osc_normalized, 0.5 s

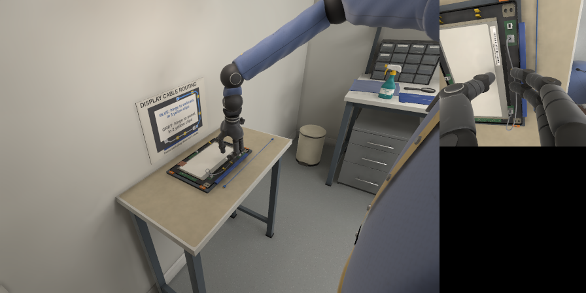R 753 -306 891, 11 -4 -99, -99 0 -11, 29, tips 0 -47 177, 15 4 174, -15 4 174. Base. Camera 164 330 1468, 61 -59 -52, -72 -70 -5

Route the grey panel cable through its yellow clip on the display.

[0.049, -0.035, -0.096, 0.047, 0.007, 0.201, 0.62, 0.000, 0.000, 0.000, 0.000, 0.000, 0.000, 0.000, 0.000, 0.000, 0.000, 0.000, 0.000]
